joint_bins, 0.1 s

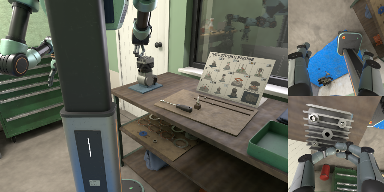R joints 41 -7 65 -6 -105 -145, 640 -186 239, 0 0 -100, -85 53 0, 0, tips 0 -9 129, 12 7 130, -12 6 130. L joints -30 13 134 12 -102 99, 277 255 171, 0 0 -100, 0 -100 0, 126, tips 0 75 145, 12 -74 147, -12 -74 147. Torso joints 877. Base. Camera -784 -250 540, 92 3 -40, 2 -100 -2

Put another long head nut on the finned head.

128 128 127 128 128 171 0 128 128 128 128 128 128 128 128 128 128 128 128 128 128 128 255 128 128 128 128 128 128 128 128 128 128 128 128 128
